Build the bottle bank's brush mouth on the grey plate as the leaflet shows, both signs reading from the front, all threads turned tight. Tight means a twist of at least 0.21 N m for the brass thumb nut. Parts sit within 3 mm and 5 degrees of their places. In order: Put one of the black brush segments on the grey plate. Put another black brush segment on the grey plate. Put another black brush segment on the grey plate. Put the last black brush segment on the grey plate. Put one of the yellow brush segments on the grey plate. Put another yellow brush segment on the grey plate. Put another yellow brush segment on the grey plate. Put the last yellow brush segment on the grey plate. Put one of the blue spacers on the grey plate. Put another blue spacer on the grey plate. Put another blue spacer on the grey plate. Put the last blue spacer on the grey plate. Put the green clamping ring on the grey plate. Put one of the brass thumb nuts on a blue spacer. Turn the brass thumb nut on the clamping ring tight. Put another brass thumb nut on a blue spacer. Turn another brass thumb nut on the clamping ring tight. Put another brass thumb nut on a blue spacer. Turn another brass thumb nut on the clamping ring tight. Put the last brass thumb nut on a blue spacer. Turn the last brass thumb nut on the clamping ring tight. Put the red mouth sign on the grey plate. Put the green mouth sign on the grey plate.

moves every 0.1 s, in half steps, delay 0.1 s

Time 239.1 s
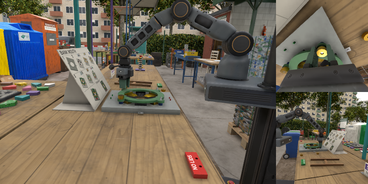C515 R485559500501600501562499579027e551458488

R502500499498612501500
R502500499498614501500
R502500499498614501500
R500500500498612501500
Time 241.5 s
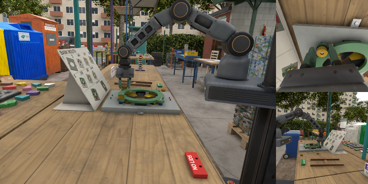C515 R485560500501600500591499542038e551458488

R500500500500386500500
R501500502501388502500
R500500500503388500500
R500498500502388499500
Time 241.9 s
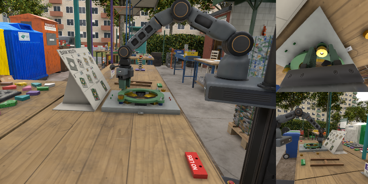C515 R485560500500600501527499596038e552458488

R500500500502388499500
R500500500500386500500
R500500500500386500500
R500500500500388500500
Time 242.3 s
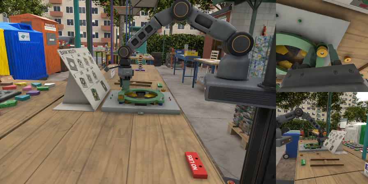C515 R485560500500600501444499583038e552458488

R500500500500388500500
R500500500501386502500
R500500500501388502500
R500500500503388500500
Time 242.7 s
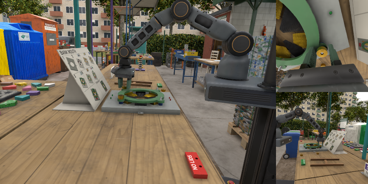C515 R485560500499600500401499512038e552457488

R500500500502386499500
R500500500500388500500
R500500500500388500500
R500498500501394502481
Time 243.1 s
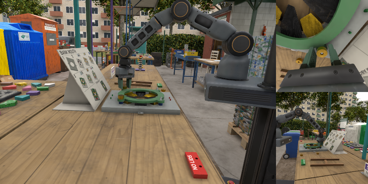C515 R485560500499600499426499433038e552458488

R500500500500434500500
R500500500500478500500
hold
hold
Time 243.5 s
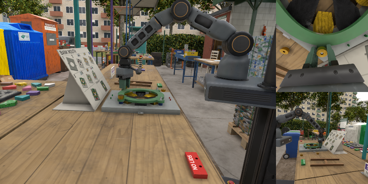C515 R485560500499600499449499414027e552458488

hold
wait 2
R500500500500548500500
R500500500500596500500
R500500500500612500500
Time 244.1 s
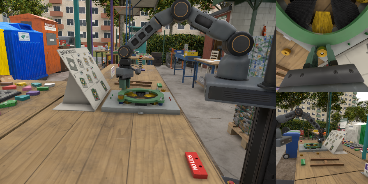C515 R485560500499600500422499438027e552458488

R500500500500612500500
R500500500498612501500
R500500500498612501500
R500500500498614501500
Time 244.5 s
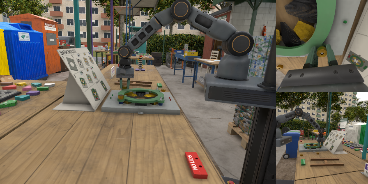C515 R485560500499600501400499507027e552458488

R500500500498614501500
R500500500498612501500
R500500500498612501500
R500500500498614501500
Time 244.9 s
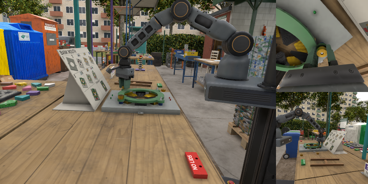C515 R485560500500600501450499586027e551458488

R500500500498614501500
R500500500498614501500
R500500500498614501500
R500500500498612501500
